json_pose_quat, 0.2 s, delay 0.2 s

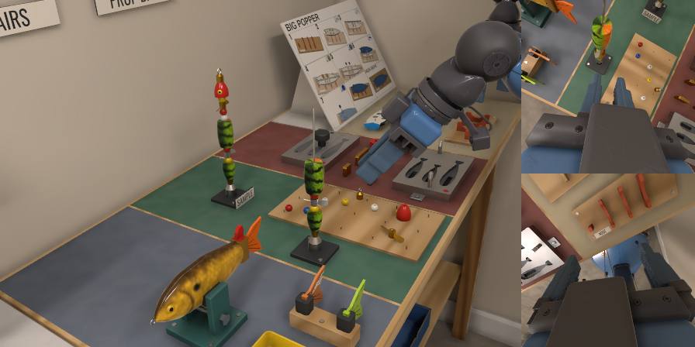R 495 31 122, 0 0 -100, 0 -100 0, 94. L 378 556 152, 49 37 -78, 61 -79 0, 22. Base. Camera -66 1063 489, 73 -51 -46, -59 -80 -6
{"right": {"position": [0.495, 0.031, 0.122], "rotation": [0.000, -1.000, 0.000, 0.000], "gripper": 0.094}, "left": {"position": [0.378, 0.556, 0.152], "rotation": [0.104, -0.894, -0.304, -0.311], "gripper": 0.022}, "base": [0.000, 0.000, 0.000]}

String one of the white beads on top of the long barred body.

{"right": {"position": [0.496, 0.032, 0.121]}, "left": {"position": [0.425, 0.493, 0.108], "rotation": [0.103, -0.896, -0.300, -0.311]}}
